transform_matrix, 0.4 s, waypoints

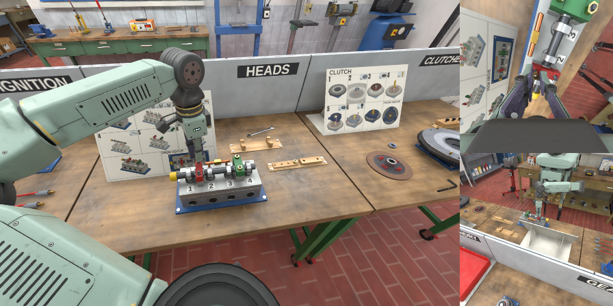R 626 16 173, 0 0 -100, -96 -29 0, 11. Base. Head -10 44. Camera 237 -14 545, 71 -12 -69, -17 -98 0
matrix: 0.292 -0.956 0.001 0.626 -0.956 -0.292 0.001 0.016 0.000 -0.001 -1.000 0.173; gripper: 0.011
base: 0.000 0.000 0.000
head: -0.174 0.768

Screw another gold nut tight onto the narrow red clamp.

matrix: 0.317 -0.948 0.001 0.628 -0.948 -0.317 0.001 0.017 0.000 -0.001 -1.000 0.165; gripper: 0.000
head: -0.172 0.767
